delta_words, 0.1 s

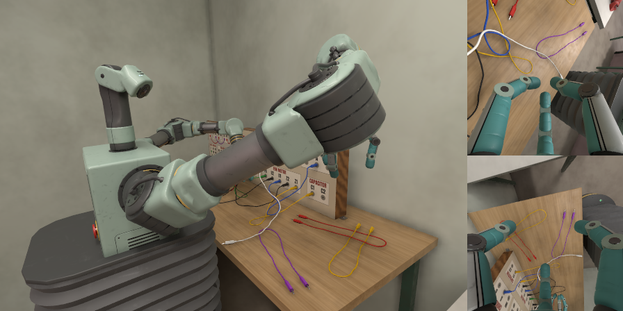R 245 180 582, 6 100 -2, -98 7 18, 96, tips 0 -56 147, 48 28 146, -48 28 146. L 35 333 984, 19 77 -60, 24 -63 -74, 19, tips 0 17 147, 15 -8 146, -15 -9 147. Base. Camera 1330, -1 24 97, 100 6 0

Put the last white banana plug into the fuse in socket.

R right 0 open 1t500499500i500500500m500501500 L left 8 down 13 near 30 tipaway 1 cw 13 open 1t500500500i501500501m500500500 B500500500
